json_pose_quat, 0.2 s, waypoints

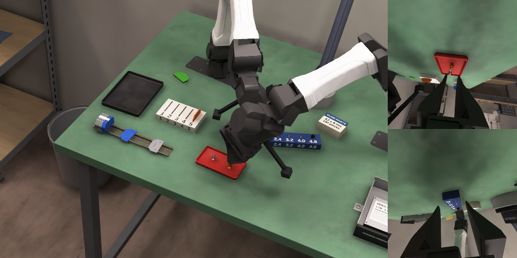R 250 -41 44, -33 60 -73, -88 -48 0, 57. L 403 -62 47, -6 -65 -76, 100 -9 0, 23. Camera 1478 389 1204, -65 -35 -68, -52 85 6
{"right": {"position": [0.250, -0.041, 0.044], "rotation": [0.187, -0.799, 0.475, 0.319], "gripper": 0.057}, "left": {"position": [0.403, -0.062, 0.047], "rotation": [0.236, 0.693, 0.631, -0.257], "gripper": 0.023}}

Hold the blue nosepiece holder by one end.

{"right": {"position": [0.246, -0.037, 0.035], "rotation": [0.190, -0.797, 0.468, 0.331], "gripper": 0.053}, "left": {"position": [0.398, -0.067, 0.033], "rotation": [0.230, 0.692, 0.633, -0.259], "gripper": 0.022}}
